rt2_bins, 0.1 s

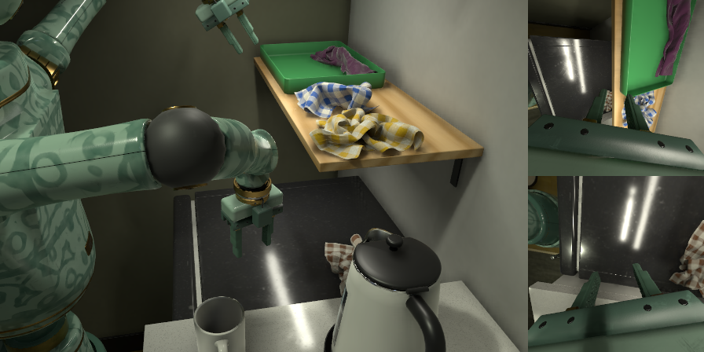R 468 -65 128, -2 7 -100, 93 36 1, 58. L 524 258 452, 52 -2 -85, 83 -25 51, 32. Base. Camera 348 -768 679, 18 86 -48, 98 -21 -1

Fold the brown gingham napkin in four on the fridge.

0 130 128 127 122 126 133 133 125 122 120 121 131 138 180 128 128 128
